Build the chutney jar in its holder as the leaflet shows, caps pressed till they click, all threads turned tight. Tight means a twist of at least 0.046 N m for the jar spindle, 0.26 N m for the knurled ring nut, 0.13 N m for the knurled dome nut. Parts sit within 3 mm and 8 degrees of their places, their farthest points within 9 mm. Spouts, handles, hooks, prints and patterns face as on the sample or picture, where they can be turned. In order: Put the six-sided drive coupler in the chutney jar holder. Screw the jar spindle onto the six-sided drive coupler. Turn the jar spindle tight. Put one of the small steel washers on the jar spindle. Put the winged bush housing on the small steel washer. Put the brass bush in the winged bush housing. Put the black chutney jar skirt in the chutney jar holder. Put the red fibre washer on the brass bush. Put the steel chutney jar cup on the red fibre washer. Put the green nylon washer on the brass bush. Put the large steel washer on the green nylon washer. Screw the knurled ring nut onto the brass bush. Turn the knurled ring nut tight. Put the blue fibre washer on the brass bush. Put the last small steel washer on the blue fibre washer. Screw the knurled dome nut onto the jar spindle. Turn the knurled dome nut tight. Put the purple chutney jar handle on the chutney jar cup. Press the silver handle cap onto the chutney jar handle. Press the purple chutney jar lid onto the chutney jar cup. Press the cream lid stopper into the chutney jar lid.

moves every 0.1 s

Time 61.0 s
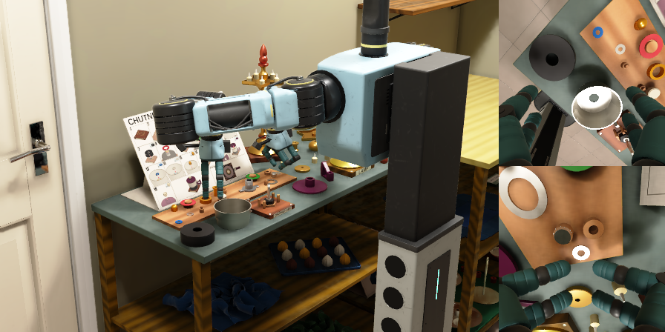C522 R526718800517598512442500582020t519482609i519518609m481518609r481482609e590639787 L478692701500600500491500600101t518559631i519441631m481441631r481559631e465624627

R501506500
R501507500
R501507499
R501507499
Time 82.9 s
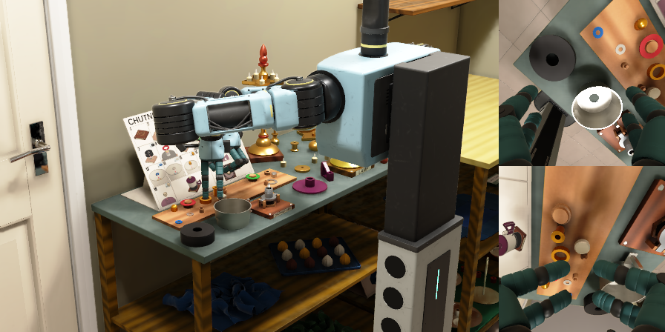C522 R480701744487596476586499449021t519481609i519519609m481519609r481481609e564645766 L477692701500600500491500600101t518559631i519441631m481441631r481559631e465624627

R469515517499562503500
R476520515500550503500
R483519512500537502500
R491513507501521502500
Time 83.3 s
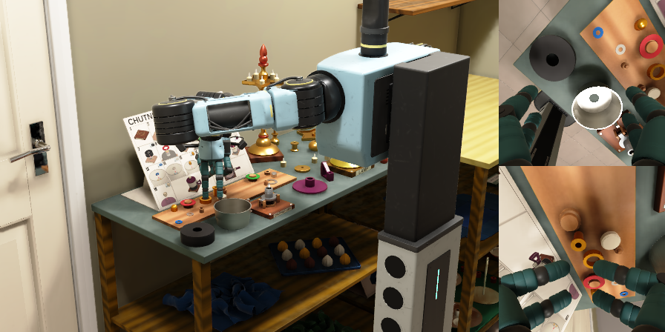C522 R472707749475596485548499412021t519481609i519519609m481519609r481481609e562646763 L477692701500600500491500600101t518559631i519441631m481441631r481559631e465624627

hold
hold
R501500500500501501500
hold
hold
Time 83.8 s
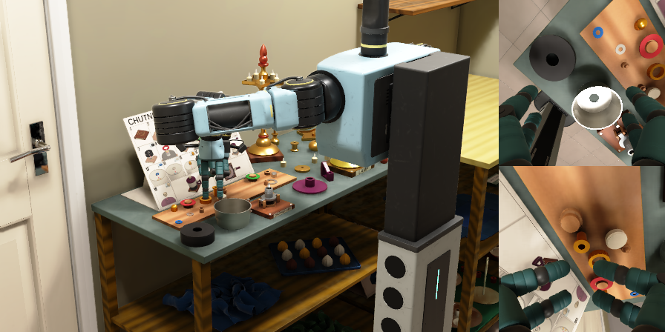C522 R471708750473596487543500410021t519481609i519519609m481519609r481481609e562647762 L477692701500600500491500600101t518559631i519441631m481441631r481559631e465624627

R502502500
R502506500500501500500
R502512501
R502516500
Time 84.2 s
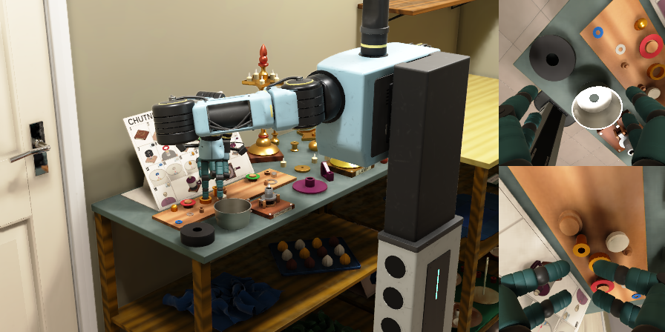C522 R471711750473596487542500409021t519481609i519519609m481519609r481481609e562648762 L477692701500600500491500600101t518559631i519441631m481441631r481559631e465624627

R502516500
R502513500
R502508500
hold
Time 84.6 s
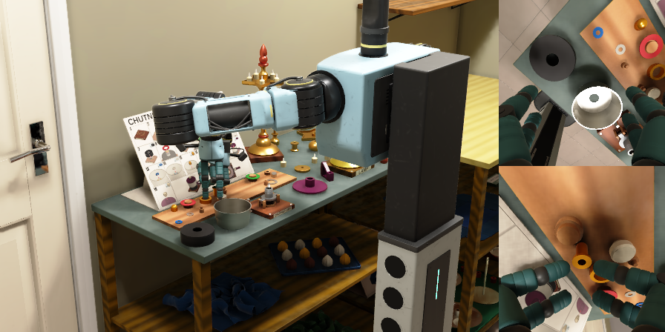C522 R471715750473596487542500409021t519481609i519519609m481519609r481481609e562649760 L477692701500600500491500600101t518559631i519441631m481441631r481559631e465624627

hold
Rt500505500i500495500m500495500r500505500
hold
Rt500505500i500495500m500495500r500505500
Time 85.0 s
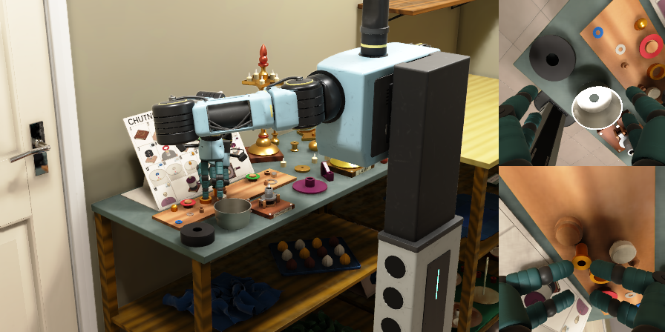C522 R471715750473596488542500409013t519486609i519515609m481515609r481485609e562649760 L477692701500600500491500600101t518559631i519441631m481441631r481559631e465624627

Rt500505500i500495500m500495500r500505500
Rt500505500i500495500m500495500r500505500
Rt500503500i500497500m500495500r500505500
Rt500500499i500499499m500495500r500505500
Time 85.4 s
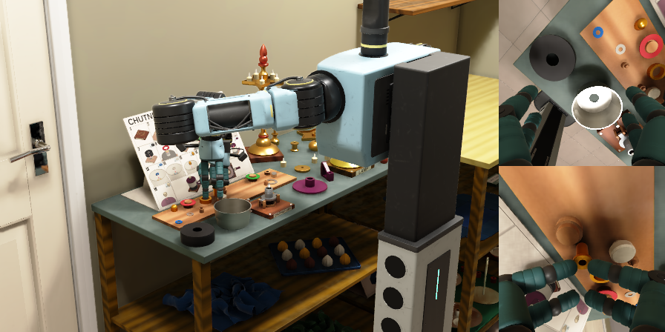C522 R471715750473596488542500409009t519488610i519513611m481510609r481490609e562649760 L478692701500600500491500600101t518559631i519441631m481441631r481559631e465624627

Rm500495500r500505500
Rt500502499i500498499m500499500r500501500
Rt500504498i500496497m500499498r500502498
Rt500505497i500493496m500497496r500504496
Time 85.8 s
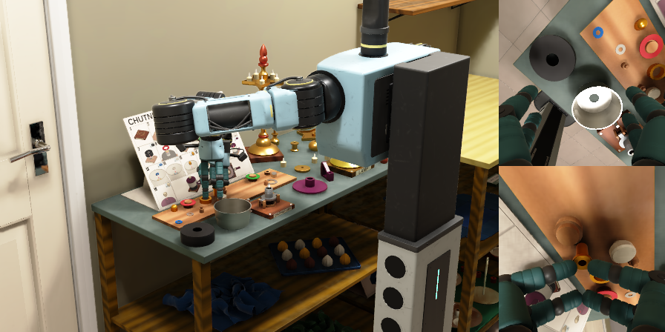C522 R471715750473596488542500409009t519488610i519513610m481507609r481493609e561649760 L477692701500600500491500600101t518559631i519441631m481441631r481559631e465624627

Rt500506496i500492494m500495495r500505495
hold
Rm500496497
Rr500503498
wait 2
R502498500
R502495500
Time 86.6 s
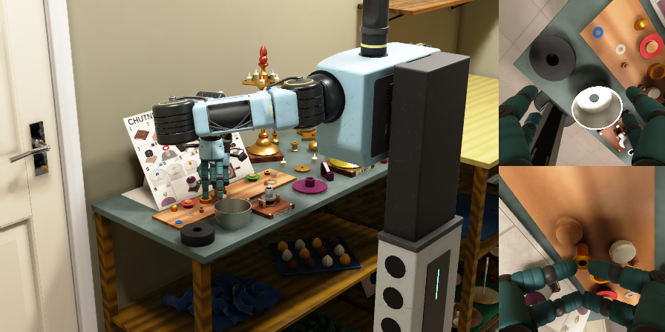C522 R471715750473596488542500409009t519488609i519513610m481506607r481494607e562649760 L477692701500600500491500600101t518559631i519441631m481441631r481559631e465624627

R502492500
R502487500
R505479498
R511471496
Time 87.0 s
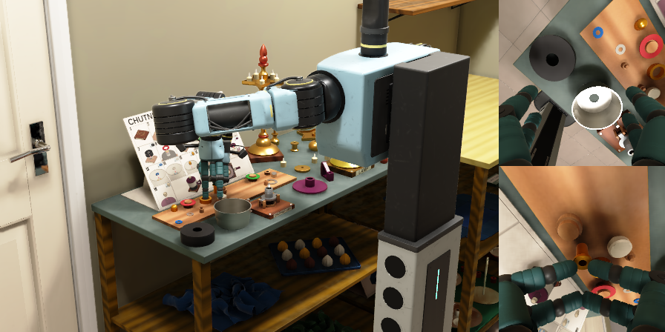C522 R471712750473596488542500409009t519488609i519513610m481506607r481494607e562648762 L477692701500600500491500600101t518559631i519441631m481441631r481559631e465624627

R526463488e522501525
R543459481
R560459473
R571461468
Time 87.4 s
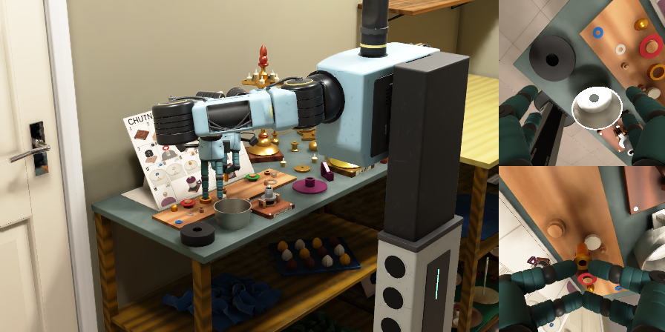C522 R482700745473595488542501409009t519488609i519514610m481506607r481494607e571649771 L477692701500600500491500600101t518559631i519441631m481441631r481559631e465624627

R575470465
R572479467
R559490473
R543499480
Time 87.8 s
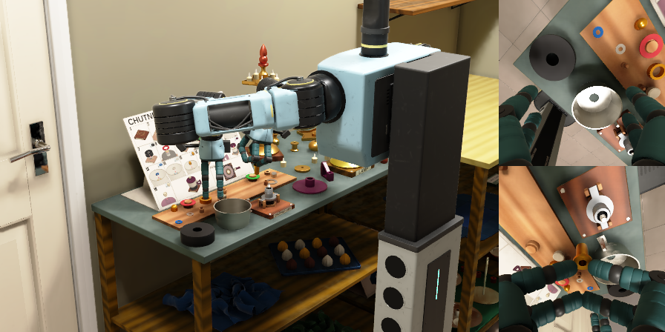C522 R504692735472595488542501409009t519488609i519514610m481506607r481494607e585651779 L478692701500600500491500600101t518559631i519441631m481441631r481559631e465624627

R526507488
R513512494
R505510497
R503507499
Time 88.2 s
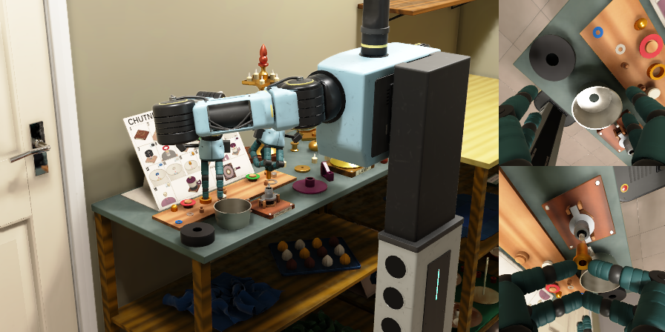C522 R510695732473595488542500409009t519488609i519514610m481506607r481494607e588653780 L477692701500600500491500600101t518559631i519441631m481441631r481559631e465624627

hold
hold
R501499500
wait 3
R500499500
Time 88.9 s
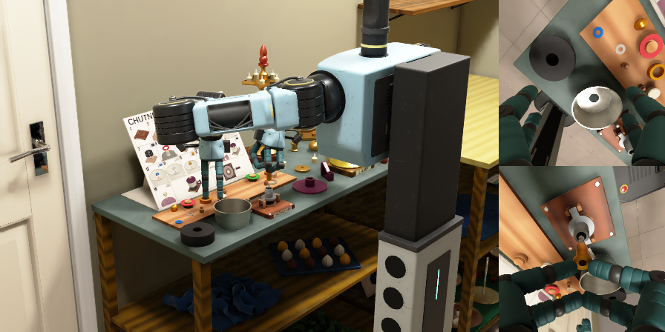C522 R510695732473596487542500409009t519488609i519514610m481506607r481494607e589653780 L477692701500600500491500600101t518559631i519441631m481441631r481559631e465624627

hold
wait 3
R502502500499500500500
R502504500
R502506500498500499500
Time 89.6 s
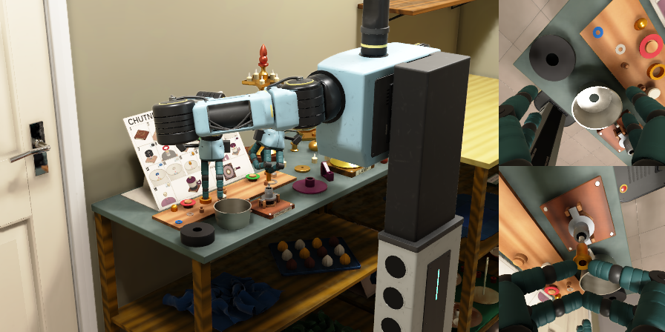C522 R510696732473595487542499409009t519488609i519514610m481506607r481494607e589653780 L477692701500600500491500600101t518559631i519441631m481441631r481559631e465624627

R501506500498500499500
R501506500
R501506500
R502507500
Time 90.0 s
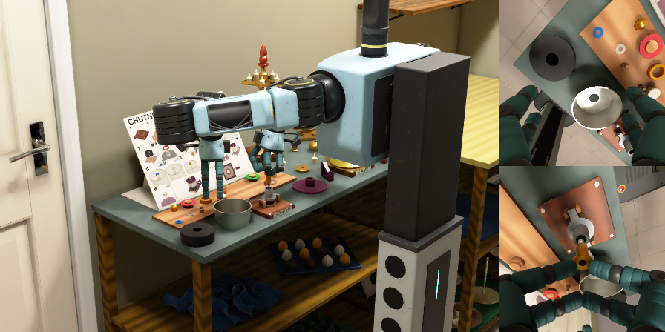C522 R510698732474596485542497409009t519488609i519514610m481506607r481494607e589654780 L477692701500600500491500600101t518559631i519441631m481441631r481559631e465624627

R502507500
R501507500
R501506500
R501506500
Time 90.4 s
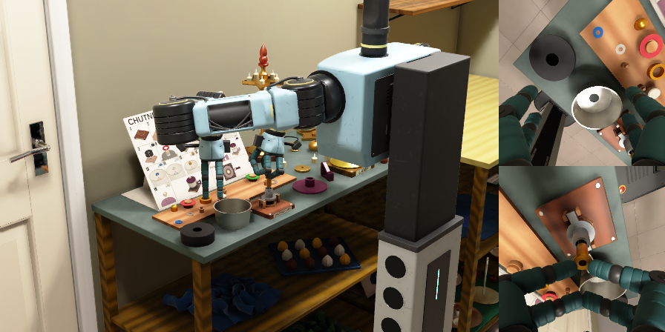C522 R510700732474596485542497409009t519488609i519514610m481506607r481494607e590655779 L478692701500600500491500600101t518559631i519441631m481441631r481559631e465624627

R501507500
R501507500
R501507500
R501507499
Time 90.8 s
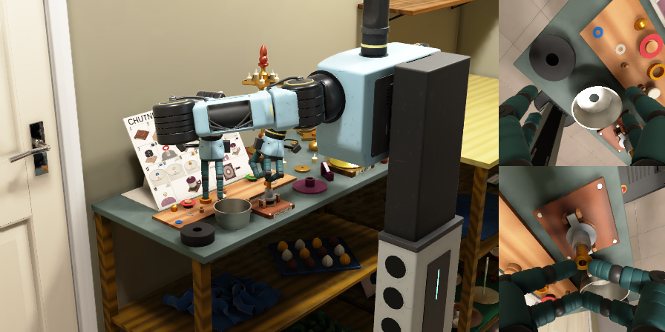C522 R510703732474596485542497409009t519488609i519514610m481506607r481494607e590656779 L478692701500600500491500600101t518559631i519441631m481441631r481559631e465624627

R501507499
R501507499
R502507500
R502507500
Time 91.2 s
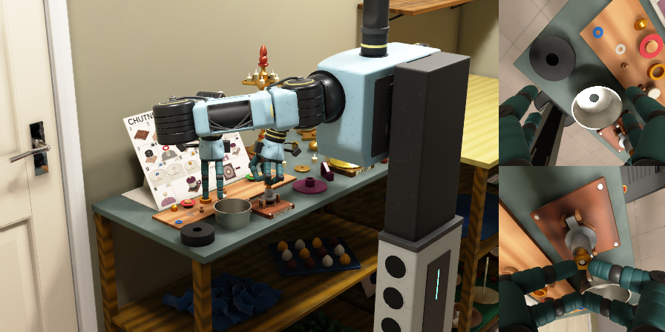C522 R510705732474596485542497409009t519488609i519514610m481506607r481494607e590656778 L477692701500600500491500600101t518559631i519441631m481441631r481559631e465624627

R501507500
R501506500
R501506500
hold
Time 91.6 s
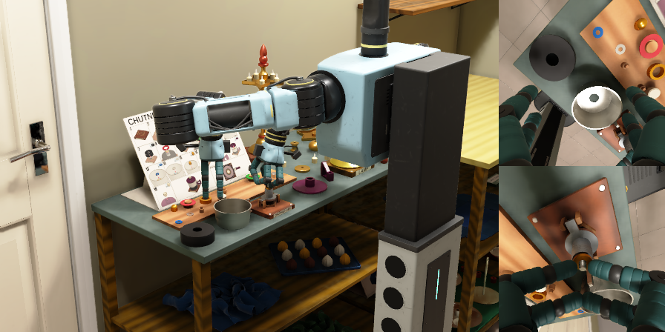C522 R510707732474596485542497409009t519488609i519514610m481506607r481494607e591657778 L477692701500600500491500600101t518559631i519441631m481441631r481559631e465624627

hold
hold
R501502500i500490493m500495497r500504497
R501503500t500507496i500488492m500494496r500506496
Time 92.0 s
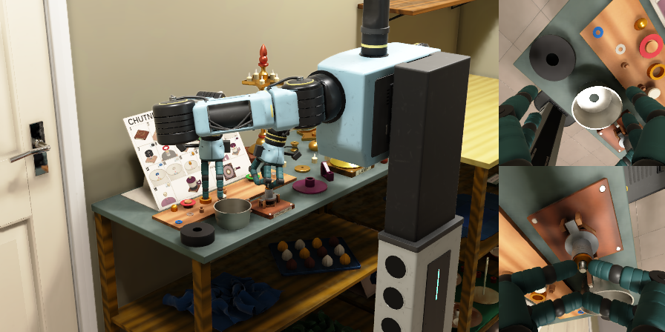C522 R510708732474596485542497409009t519488609i519514610m481506607r481494607e591657778 L478692701500600500491500600101t518559631i519441631m481441631r481559631e465624627

R501506500
R501508500m500494496
R501510500
R501511500
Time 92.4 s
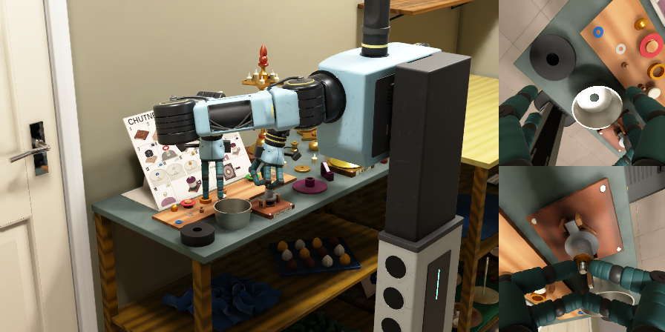C522 R510708732474596486542498409009t519489609i519514609m481506607r481495607e591657778 L478692701500600500491500600101t518559631i519441631m481441631r481559631e465624627

R501513500
R501513500
R501513500
hold
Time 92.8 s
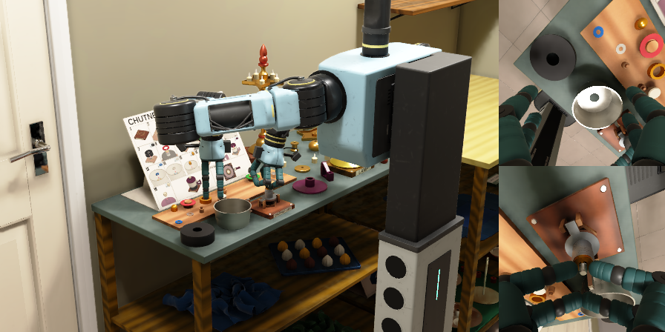C522 R510709732475596486542498409010t519489607i519514608m481506607r481495607e590657777 L478692701500600500491500600101t518559631i519441631m481441631r481559631e465624627

hold
R502507500 L496502494
R502503500t500505498i500490496m500495497r500504497 L491506486
R502500499t500502499i500497499m500498499r500502499 L482517471
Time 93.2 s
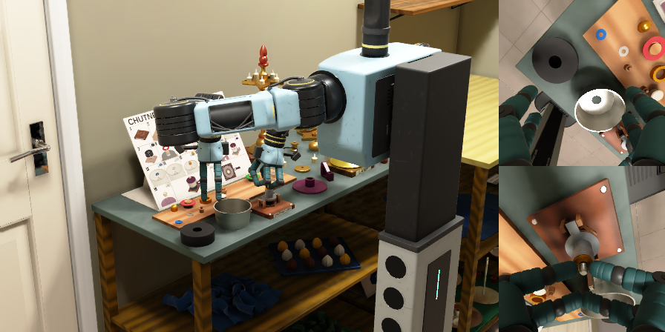C522 R510708732475596486542497409010t519489607i519514608m481506607r481494607e590657777 L476693699500600500491500600101t518559631i519441631m481441631r481559631e466624625

R501498499t500499500i500501500m500501500r500499500 L476528461
R501497499t500497500i500503500m500503500r500497500 L476539461
R501496499t500495500i500505500m500504500r500496500 L482544468
R502493500t500497500i500503500m500508500r500492500 L490539480
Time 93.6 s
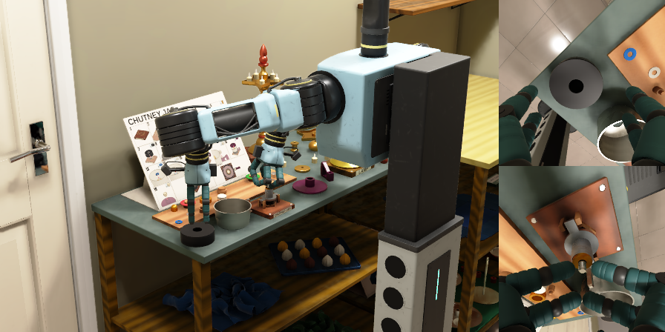C522 R510708732475596485542497409016t519485607i519518608m481509607r481491608e590658778 L469705688500600500491500600101t518559631i519441631m481441631r481559631e469626615

R502488501t500498501i500499501m500507501r500493501 L496529491
R501478504500500500500i500498501m500506501r500494501 L499517497
R500468510500500499500t500499501m500503501
R498460525502500497500t500499501m500502501
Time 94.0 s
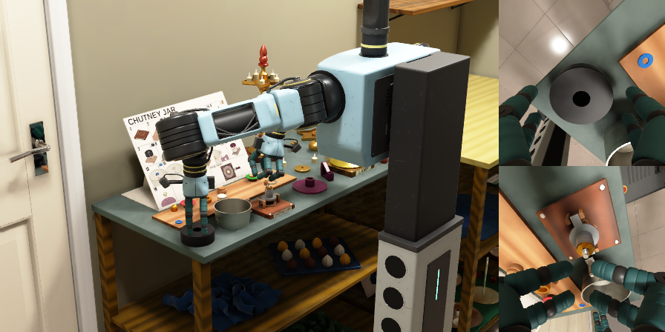C522 R510701734475596485542497409016t519484608i519516609m481516608r481484609e590656779 L468711686500600500491500600101t518559631i519441631m481441631r481559631e469628615

R497456542503500494500
R495456559505499491500
R493460571506499489500
R492469576506499489500
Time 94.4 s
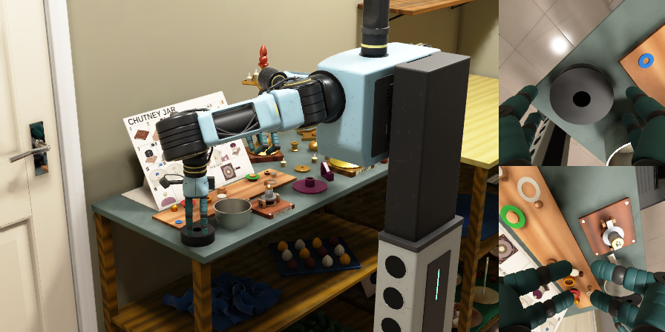C522 R508688752484598490542498409017t519483609i519516609m481516609r481484609e588647783 L468711686500600500491500600101t518559631i519441631m481441631r481559631e469628615

R492481578507500489500
R493498577507500489500
R494511573507500490500
R496519559506500492500
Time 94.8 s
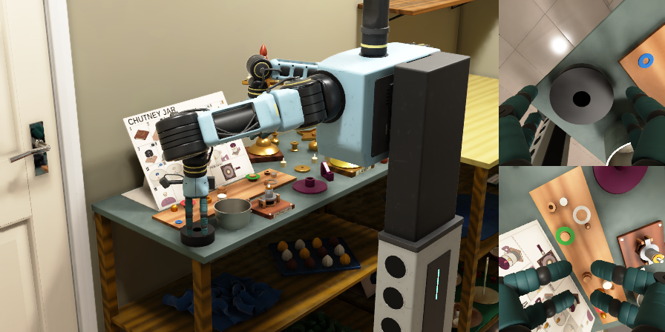C522 R505687776496600496543499410017t519483609i519516609m481516609r481484609e584640785 L468711686500600500491500600101t518559631i519441631m481441631r481559631e469628615

R498520543505500494500
R499515525
hold
R501503504
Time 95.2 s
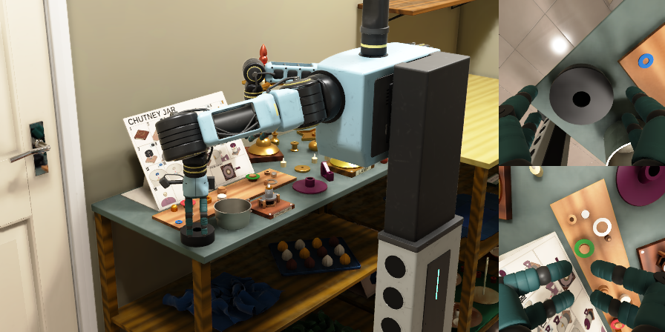C522 R504691785500600499542500409017t519483609i519516609m481516609r481484609e581639783 L468711686500600500491500600101t518559631i519441631m481441631r481559631e469628615

hold
hold
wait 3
R502501499
hold
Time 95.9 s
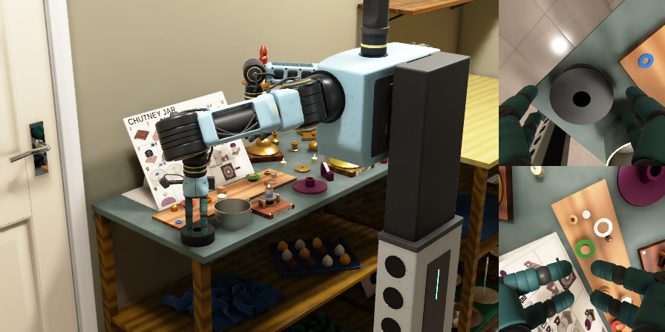C522 R504691785500600500542500409017t519483609i519516609m481516609r481484609e581639783 L468711686500600500491500600101t518559631i519441631m481441631r481559631e469628615

hold
R501500500
hold
R501499500
L502501500
L502504500
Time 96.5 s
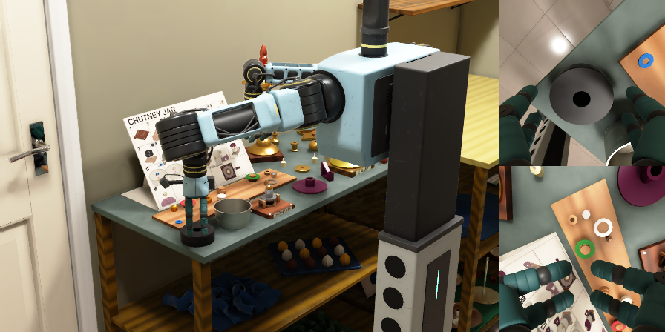C522 R504692785500600500542500409017t519483609i519516609m481516609r481484609e581639783 L468711686500600500491500600101t518559631i519441631m481441631r481559631e469628615

L502509500
L501515500
L501517500
L501516500
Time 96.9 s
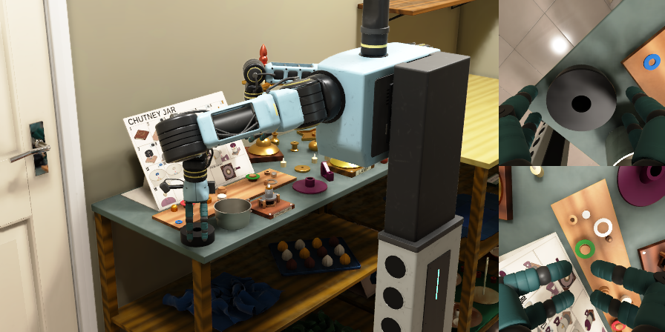C522 R504691785500600500542500409017t519483609i519516609m481516609r481484609e581639783 L468715686500600500491500600101t518559631i519441631m481441631r481559631e469630616

L502511499
hold
hold
hold
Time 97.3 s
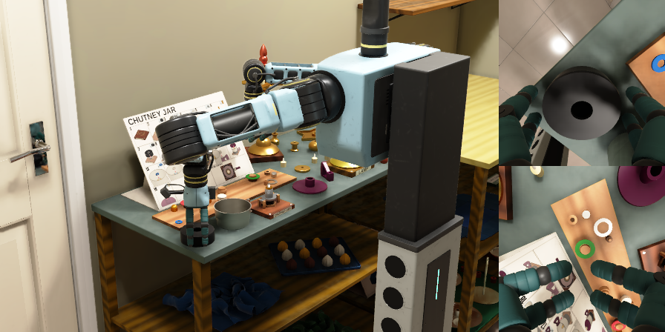C522 R504691785500600500542500409017t519483609i519516609m481516609r481484609e581639783 L468718686500600500491500600101t518559631i519441631m481441631r481559631e469631616

Lt500488500i500512500m500512500r500488500
hold
Lt500490500i500511500m500511500r500489500
Lt500497500m500506500r500493500
Lt500492501i500513501m500513501r500487501
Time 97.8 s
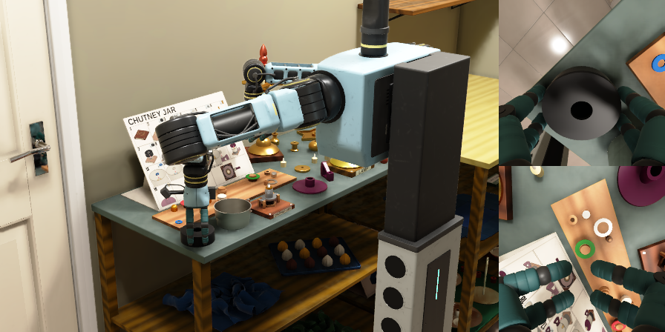C522 R504691785500600500542500409017t519483609i519516609m481516609r481484609e581639783 L468718686500600500491500600079t518547631i519452631m481453631r481547631e469631616

Lt500486500i500521500m500521500r500480500
Li500521500m500521500r500479500
hold
Lr500481500
Lt500489500i500519500m500519500r500482500
Li500518500m500518500r500483500
hold
Lm500517500r500484500
L501498500
L501495500
L501491500
L501486500
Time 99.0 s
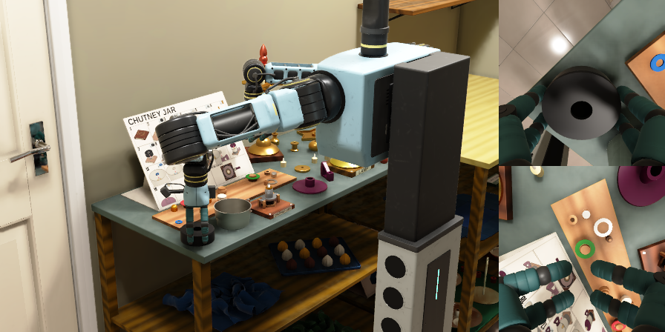C522 R504692785500600500542500409017t519483609i519516609m481516609r481484609e581639783 L468717686500600500491500600078t519546631i519453632m481453631r481546631e469630616

L501478500
L501469500
L502461500e500485494
L503458502
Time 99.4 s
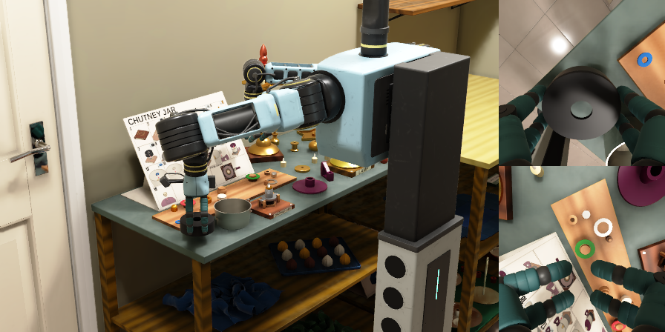C522 R504692785500600500542500409017t519483609i519516609m481516609r481484609e581639783 L468709686499600500491500600078t519546631i519453632m481453631r481546631e469628614

L512461511
L523467522
L538477537
L550487549
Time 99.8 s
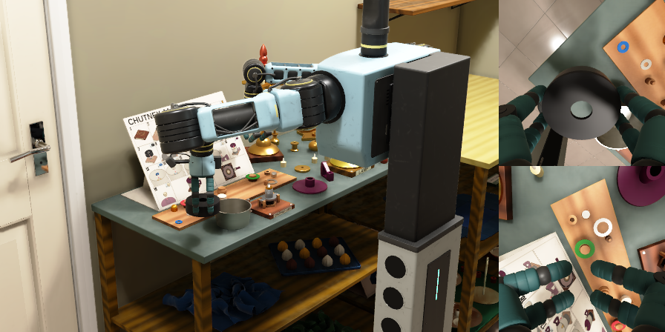C522 R504691785500600500542500409017t519483609i519516609m481516609r481484609e581639783 L474698692500600500491500600078t519546631i519453632m481453631r481546631e468625617

L559494558
L563498561
L564499562e502510583
L564499562e510509583
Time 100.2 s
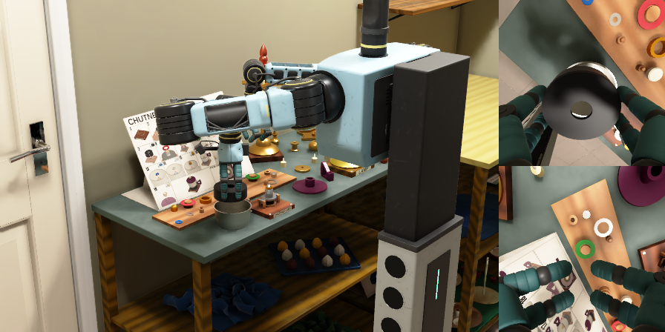C522 R504692785500600500542500409017t519483609i519516609m481516609r481484609e581639783 L492696711499600499491500600078t519546631i519453632m481453631r481546631e465628641

L563499560e518507582
L560501557
L550508546
L537515534
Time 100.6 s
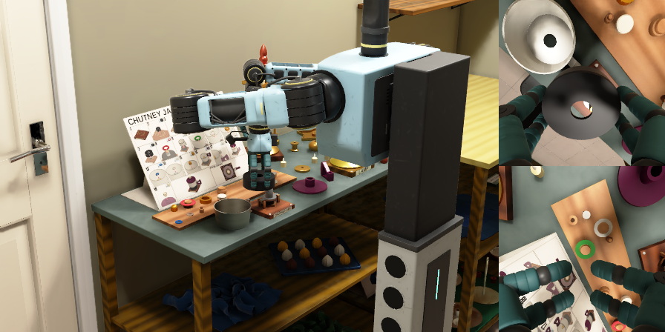C522 R504692785500600500542500409017t519483609i519516609m481516609r481484609e581639783 L510697729499600499491501600078t519546631i519453632m481453631r481546631e471631665

L521520520
L510520509
L503515502
hold
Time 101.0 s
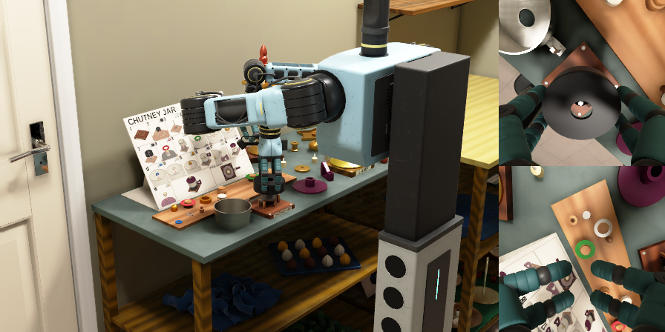C522 R504692785500600500542500409017t519483609i519516609m481516609r481484609e581639783 L515703735500600500491500600078t519546631i519453632m481453631r481546631e475634672

L500503499
hold
hold
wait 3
L500499498
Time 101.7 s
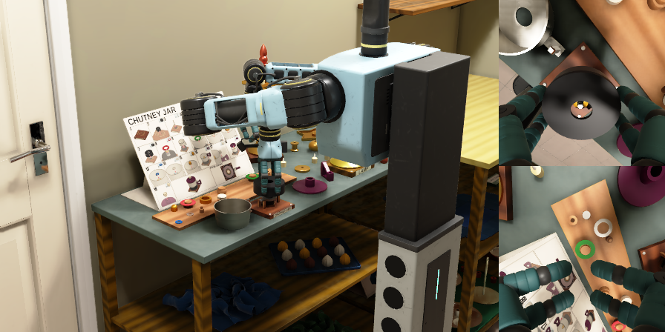C522 R504692785500600500542500409017t519483609i519516609m481516609r481484609e581639783 L515704735500600500491500600078t519546631i519453632m481453631r481546631e475635671

hold
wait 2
L500500499
L500502499
L500504499
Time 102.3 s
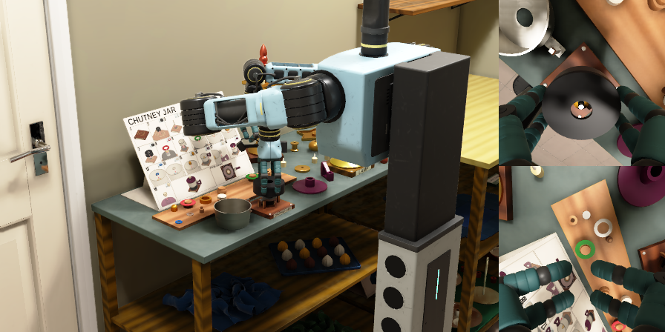C522 R504692785500600500542500409017t519483609i519516609m481516609r481484609e581639783 L515704734500600500491500600078t519546631i519453632m481453631r481546631e475635671

L500505499
L500506500500500499500
L500507500
L500507500
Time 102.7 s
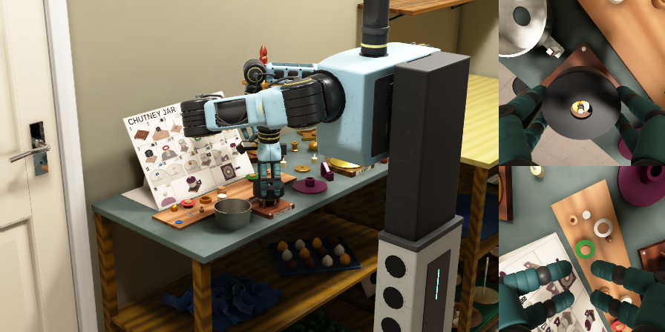C522 R504692785500600500542500409017t519483609i519516609m481516609r481484609e581639783 L515706735500600500491500600078t519546631i519453632m481453631r481546631e475636671

L500507499
L501507499
L501507499
L501507499i501517500m501517500r501484500
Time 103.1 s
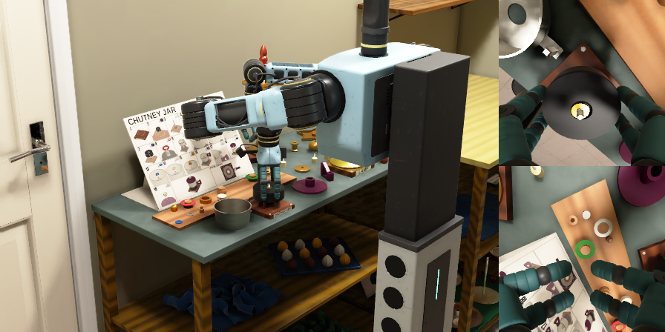C522 R504692785500600500542500409017t519483609i519516609m481516609r481484609e581639783 L515709735501600500491500600078t519546631i519453632m481453631r481546631e475637671

L500507499
L500507499
L501507499
L501507499
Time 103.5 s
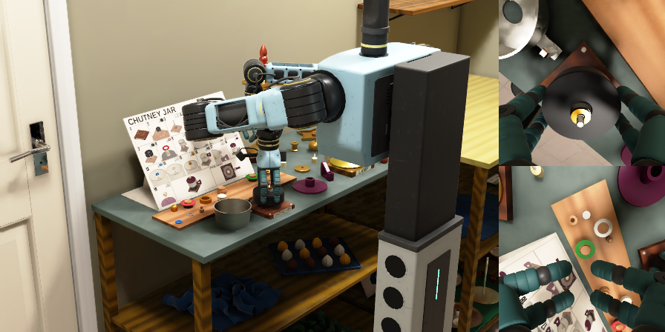C522 R504692785500600500542500409017t519483609i519516609m481516609r481484609e581639783 L515711735501600500491500600078t519546631i519453632m481453631r481546631e476638671

L501507499
L500507499i501517500m501517500r501484500
L500507499i501517500m501517500r501484500
L500507499i501517500m501517500r501484500
